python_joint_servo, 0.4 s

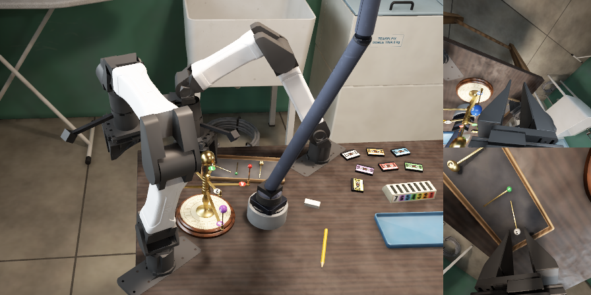R joints 50 29 94 65 86 30, 235 -37 17, -15 -6 -99, -34 94 -1, 27. L joints 17 -21 109 79 83 -93, 282 257 176, 17 -17 -97, 91 -34 22, 24. Camera -591 815 946, 55 -59 -59, -71 -70 4
right.servo_j([0.873, 0.511, 1.641, 1.136, 1.494, 0.520])
right.gripper.move(0.027)
left.servo_j([0.301, -0.364, 1.910, 1.382, 1.456, -1.630])
left.gripper.move(0.024)

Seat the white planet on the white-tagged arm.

right.servo_j([0.873, 0.511, 1.641, 1.133, 1.490, 0.520])
right.gripper.move(0.021)
